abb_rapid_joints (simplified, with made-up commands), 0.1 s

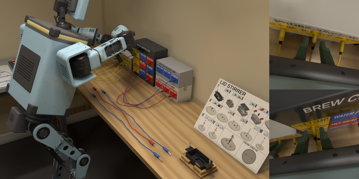R joints 123 -4 -106 67 -114 71 -92, 654 52 175, 60 -7 -79, -15 -99 -3, 28. L joints 108 39 -100 80 -114 47 -137, 684 243 55, 52 -11 -85, -17 -99 3, 28. Torso joints 423. Base. Camera -659 -1529 970, 57 68 -47, 77 -64 0
T_ROB_R: MoveAbsJ [123.4,-3.6,-106.1,66.9,-113.8,71.3,-92.5], v10, fine, tool0;
T_ROB_R: g_MoveTo 27.6;
T_ROB_L: MoveAbsJ [107.8,39.1,-100.4,79.6,-113.8,47.4,-137.4], v10, fine, tool0;
T_ROB_L: g_MoveTo 28.4;
Set_torso [422.6];
Set_base [0.0,0.0,0.0];

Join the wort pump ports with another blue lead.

T_ROB_R: MoveAbsJ [125.9,-1.8,-105.2,72.0,-112.6,74.3,-90.4], v300, fine, tool0;
T_ROB_L: MoveAbsJ [109.9,41.7,-100.2,85.3,-115.4,50.4,-134.1], v300, fine, tool0;
Set_base [0.1,0.0,0.0];
